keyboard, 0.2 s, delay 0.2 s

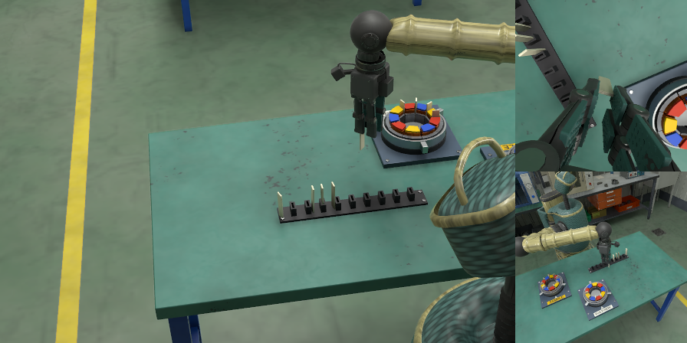R 184 1077 1540, 0 100 -1, 57 1 82, 16. Base. Camera 1234, -4 61 79, 100 6 0

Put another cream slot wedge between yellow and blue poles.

> d14 w27 e14 x16
